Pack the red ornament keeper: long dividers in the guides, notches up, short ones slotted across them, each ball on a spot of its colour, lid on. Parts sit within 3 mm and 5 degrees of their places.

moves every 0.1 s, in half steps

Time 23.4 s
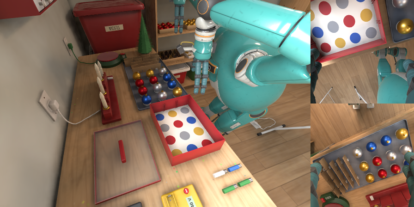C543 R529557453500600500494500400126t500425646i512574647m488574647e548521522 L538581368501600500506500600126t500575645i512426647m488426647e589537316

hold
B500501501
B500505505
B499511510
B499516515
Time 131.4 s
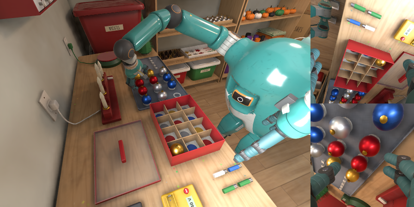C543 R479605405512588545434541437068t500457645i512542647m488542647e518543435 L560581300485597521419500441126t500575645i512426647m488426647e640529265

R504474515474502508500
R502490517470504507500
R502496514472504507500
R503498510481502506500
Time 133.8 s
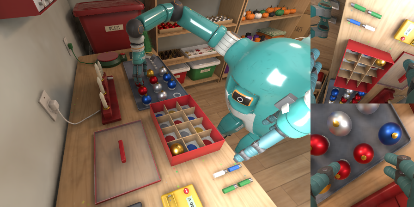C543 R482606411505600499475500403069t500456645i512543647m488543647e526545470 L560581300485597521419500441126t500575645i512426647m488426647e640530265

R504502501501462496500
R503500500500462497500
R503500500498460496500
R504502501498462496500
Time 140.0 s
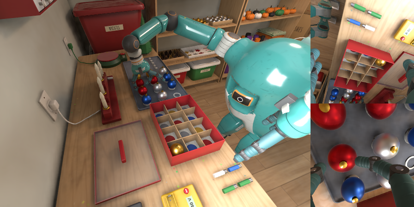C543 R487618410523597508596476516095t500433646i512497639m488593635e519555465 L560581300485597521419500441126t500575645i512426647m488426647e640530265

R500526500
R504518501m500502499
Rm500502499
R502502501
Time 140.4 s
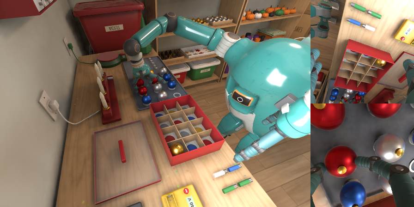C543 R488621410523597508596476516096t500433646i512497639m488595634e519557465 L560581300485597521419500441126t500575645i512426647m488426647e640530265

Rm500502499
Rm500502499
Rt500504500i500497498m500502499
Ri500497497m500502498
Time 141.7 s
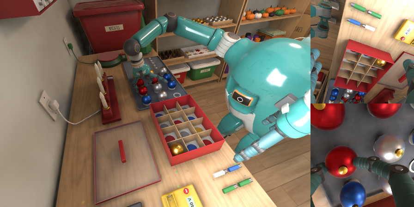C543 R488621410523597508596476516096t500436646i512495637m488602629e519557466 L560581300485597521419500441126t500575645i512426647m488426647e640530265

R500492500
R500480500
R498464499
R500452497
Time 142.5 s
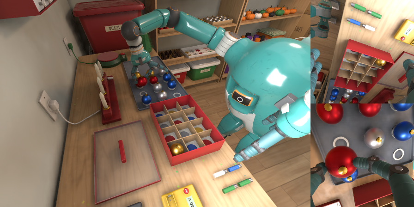C543 R489603406523597508595476519096t500435646i512495637m488603628e520549462 L560581300485597521419500441126t500575645i512426647m488426647e640530265

R535488424498474503500
R541496408496470505500e489488444
R544500401496468505500e491486436
R544498401496468505500e491490428
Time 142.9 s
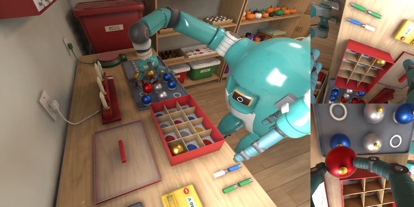C543 R498601388517598510590480540096t500435646i512495637m488603628e518547451 L560581300485597521419500441126t500575645i512426647m488426647e640529265

R544500401495468504500e492496427
R545500399495468504500e496496422
R545500399495468504500e500498420
R544500401496468505500e506496415
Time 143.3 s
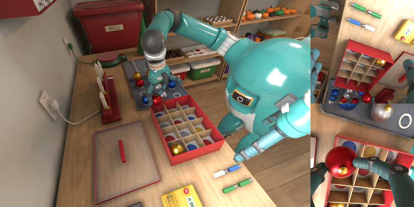C543 R507601367512599511578484561096t500435646i512495637m488603628e517546433 L560581300485597521419500441126t500575645i512426647m488426647e640529265

R543500402495468506500e509500417
R545500404494468505500e514500418
R538500416495472504500e518498426
R530502433498476503500
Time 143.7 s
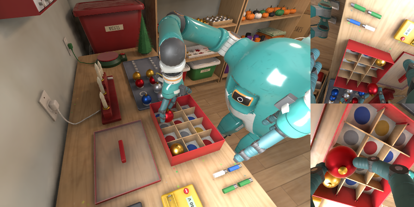C543 R516601347506599510563488577096t500435646i512495637m488603628e520546416 L560581300485597521419500441126t500575645i512426647m488426647e640529265

R521512456498486503500
R511520478
R502516494
hold
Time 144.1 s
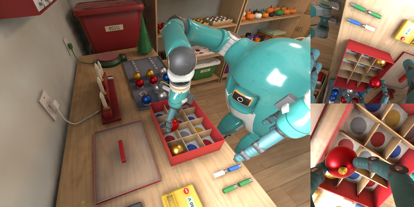C543 R519604341504599510558490581096t500435646i512495637m488603628e521547410 L560581300485597521419500441126t500575645i512426647m488426647e640530265

R500500500
hold
R500502500
R500516500503502500500
R500532500504504501500
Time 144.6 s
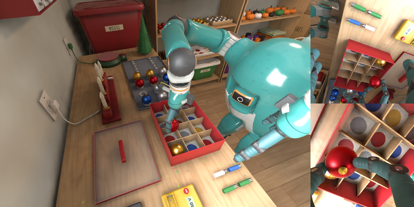C543 R519605341504599510558489580096t500435646i512495637m488603628e521548410 L560581300485597521419500441126t500575645i512426647m488426647e640530265

R500544500506504502500
R500548500
R500550500502502501500e495518496
R500544500e497512498
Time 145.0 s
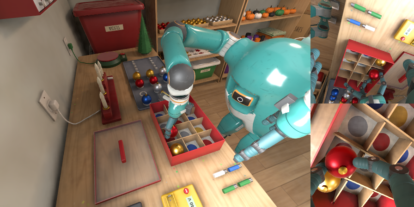C543 R519615341504599513560487579096t500435646i512495637m488603628e520553408 L560581300485597521419500441126t500575645i512426647m488426647e640530265

R500532500
R500524500
R500518500
R500514500
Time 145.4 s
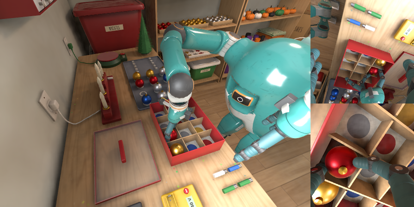C543 R519621341504599513560488579096t500435646i512495637m488603628e519555408 L560581300485597521419500441126t500575645i512426647m488426647e640530265

R500508500
hold
hold
Rt500501500i500498499m500499501
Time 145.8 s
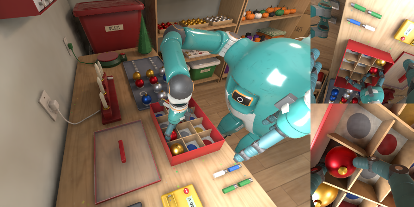C543 R519622341503599513560488579096t500435646i512495636m488603628e519556408 L560581300485597521419500441126t500575645i512426647m488426647e640530265

Ri500499499
hold
hold
Rt500501501i500501501m500499501
hold
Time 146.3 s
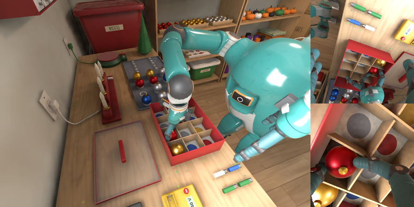C543 R519622341503599513560488579096t500435646i512495637m488602629e519556408 L560581300485597521419500441126t500575645i512426647m488426647e640530265

hold
Rt500499500i500501501
Rt500498500
Rt500497499
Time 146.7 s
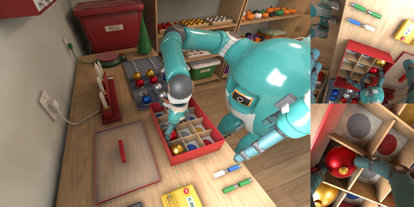C543 R519622341503599513560488579098t500434646i512496638m488601630e519556408 L560581300485597521419500441126t500575645i512426647m488426647e640530265

hold
Ri500501501
hold
hold
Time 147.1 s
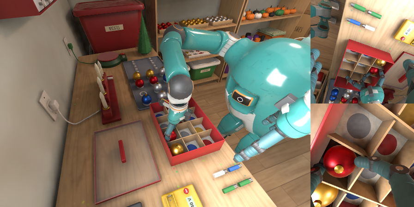C543 R519622341503599513560488579100t500432645i512497638m488601630e519556408 L560581300485597521419500441126t500575645i512426647m488426647e640530265

R500498500
R500494500
R500492500
R500492500
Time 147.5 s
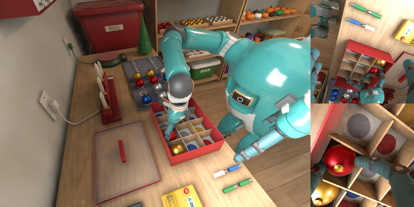C543 R519621341503599513560488579100t500432645i512497639m488601630e519555408 L560581300485597521419500441126t500575645i512426647m488426647e640530265

R500490500
R500484500
R500468500
R500452503
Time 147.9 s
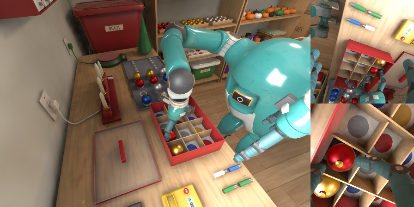C543 R519616341503599513561488579100t500432645i512497639m488601630e520554408 L560581300485597521419500441126t500575645i512426647m488426647e640530265

R500442510501502498500
R497444520501506498500e505468516
R495464544501516498500e496472542
R494488568501528496500e486484569
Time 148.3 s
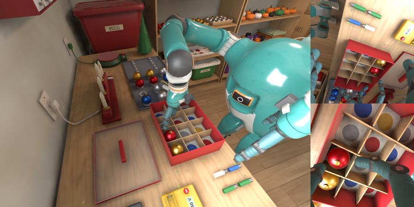C543 R519607348506599513567487573100t500432645i512497639m488601630e520548413 L560581300485597521419500441126t500575645i512426647m488426647e640529265

R491500588502534494500e481494586
R491502596502536494500e485496594
R491500598502536494500e490498600
R491502598505536494500e497500598
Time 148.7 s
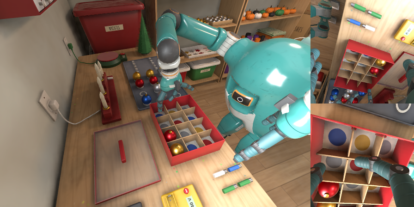C543 R517607368513598512583483553100t500432645i512497639m488601630e517547433 L560581300485597521419500441126t500575645i512426647m488426647e640530265

R493498597505536494500e505496594
R491500596503536492500e510502597
R491500596503536492500e517500595
R492502591504534495500
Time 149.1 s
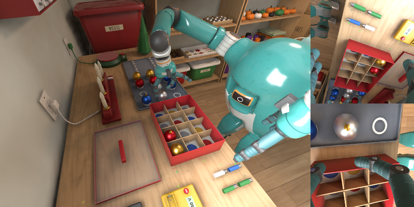C543 R515607389520597509593478528100t500432645i512497639m488601630e519547454 L560581300485597521419500441126t500575645i512426647m488426647e640530265

R493510572502528497500
R495520554502522497500
R497526530502512497500
R498526513
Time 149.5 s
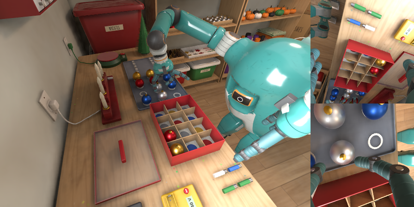C543 R514611398523597507596476515100t500432645i512497639m488601630e522549466 L560581300485597521419500441126t500575645i512426647m488426647e640530265

R499516504
hold
R500500500
hold
R498504499m500501499
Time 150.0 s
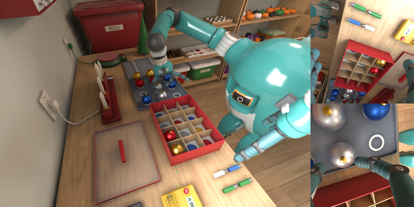C543 R514612399523597508596476516100t500432645i512497639m488601630e521550466 L560581300485597521419500441126t500575645i512426647m488426647e640529265

R498518499
R500532500
R500536500
R500530500e497506498
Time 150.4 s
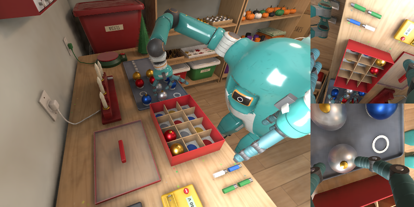C543 R514619399524597508596476516100t500432645i512497639m488602629e520552466 L560581300485597521419500441126t500575645i512426647m488426647e640529265

R503524500
R504516501
hold
R500502500
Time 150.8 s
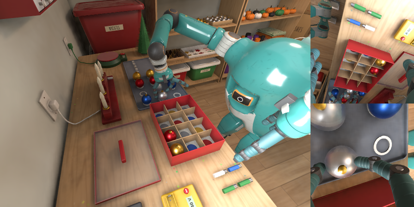C543 R515621399523597508596476516100t500432645i512497639m488602629e520553466 L560581300485597521419500441126t500575645i512426647m488426647e640529265

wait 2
Rt500505500i500497497
hold
Rt500506500i500497497
Rt500506500i500497497
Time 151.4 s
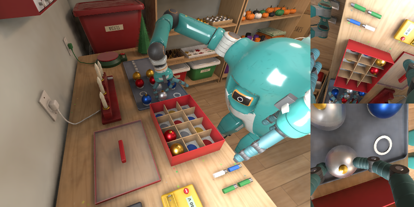C543 R515621399523597508596476516095t500437645i512495636m488602629e520553466 L560581300485597521419500441126t500575645i512426647m488426647e640529265

Rt500508501i500496497
Rt500510501i500494496
Rt500510501i500494496
Rt500509502
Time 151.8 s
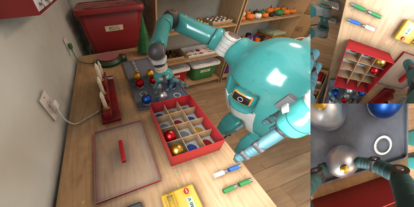C543 R515621399523597508596476516093t500439645i512496637m488602629e520553466 L560581300485597521419500441126t500575645i512426647m488426647e640529265

Rt500508502i500494496
Rt500506502i500494496
hold
hold
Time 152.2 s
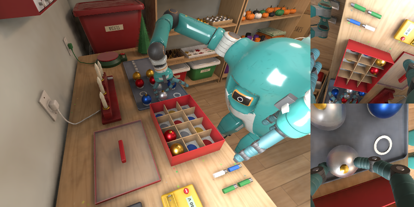C543 R514621399523597508596476516093t500439646i512496637m488602629e520553466 L560581300485597521419500441126t500575645i512426647m488426647e640529265

R500492500
R500480500
R500464500
R501452498
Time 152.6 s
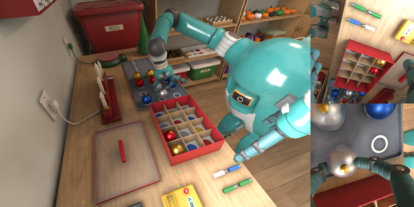C543 R515616399523597508596476516093t500439646i512496637m488602629e521552466 L560581300485597521419500441126t500575645i512426647m488426647e640529265

R500432490e509470494
R499420482500502500500e508466483
R501436466500512503500e502472474
R502466451501524506500e496480465
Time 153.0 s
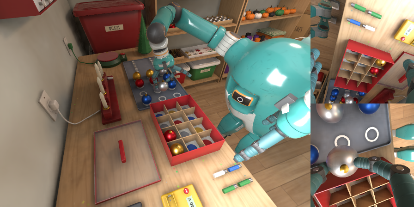C543 R515602393522597506597477510093t500439646i512496637m488602629e522546463 L560581300485597521419500441126t500575645i512426647m488426647e640530265

R500486433501532506500e492482451
R499496422501536506500e488486439
R499500412500538507500e490486433
R499502412500538507500
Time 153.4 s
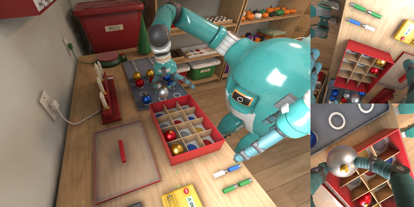C543 R514601376519598502597482483093t500439646i512496637m488602629e520542450 L560581300485597521419500441126t500575645i512426647m488426647e640529265

R500500413500538507500
R501498411500538507500
R499500412500536507500e505486426
R500500413500536507500
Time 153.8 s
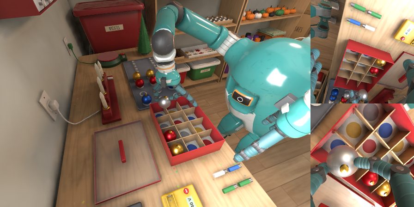C543 R514601357513599498589487457093t500439646i512496637m488602629e520540434 L560581300485597521419500441126t500575645i512426647m488426647e640529265

R500500423500536507500
R500504437500530507500
R500510457499518504500
R500518477
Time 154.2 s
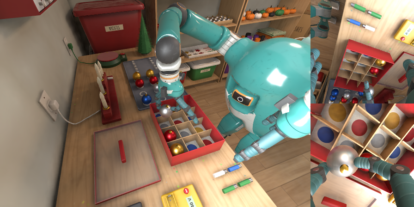C543 R514603345509599496581490442093t500439646i512496637m488602629e521540422 L560581300485597521419500441126t500575645i512426647m488426647e640529265

R500516493
R500506500497500500500
R500500500
hold
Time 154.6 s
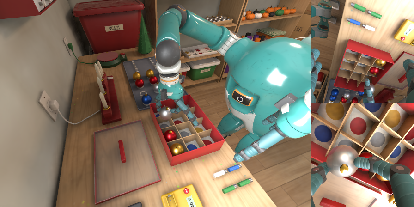C543 R514604345509599495581490442093t500439646i512496637m488602629e521541422 L560581300485597521419500441126t500575645i512426647m488426647e640529265

R500502500
R498516499e501500496
R497534500503502500500
R497544500
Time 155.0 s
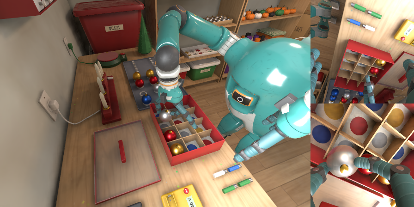C543 R514609345509599496580490441093t500439646i512496637m488602629e521542421 L560581300485597521419500441126t500575645i512426647m488426647e640530265

R498550499500502500500
R500550500
R500546500
R500534500e497510498
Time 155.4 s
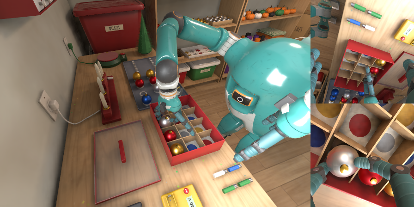C543 R514619345509599496580490440093t500439646i512496637m488602629e518547420 L560581300485597521419500441126t500575645i512426647m488426647e640529265

R500524500
R500516500
R500514500
R500508500
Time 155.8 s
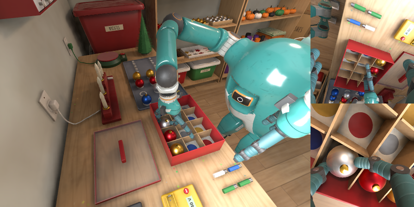C543 R514622344509599496580490440093t500439646i512496636m488602629e518548420 L560581300485597521419500441126t500575645i512426647m488426647e640530265

hold
hold
Rt500500499i500499499m500499501
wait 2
Rt500501501i500501501
hold
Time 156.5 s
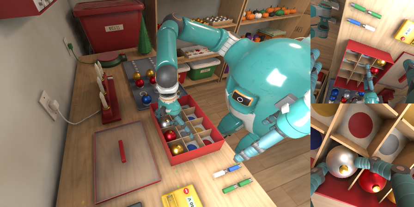C543 R514623344509599496580490440094t500437645i512497636m488601630e518548420 L560581300485597521419500441126t500575645i512426647m488426647e640530265

hold
hold
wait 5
Rt500501501i500501501
hold
